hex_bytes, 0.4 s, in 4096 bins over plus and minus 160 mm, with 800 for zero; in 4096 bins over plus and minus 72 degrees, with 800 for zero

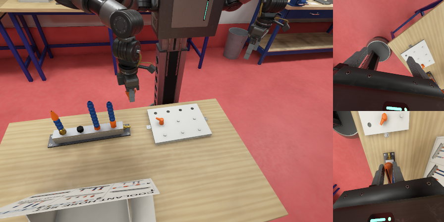R -106 509 561, 0 100 0, 35 0 -94, 24. L 430 391 792, 0 100 0, -60 0 -80, 110. Base. Camera 729, 6 72 69, 100 -8 0

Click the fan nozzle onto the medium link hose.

4967B06A67FF7FE88AFFF800800800800800800000800800800
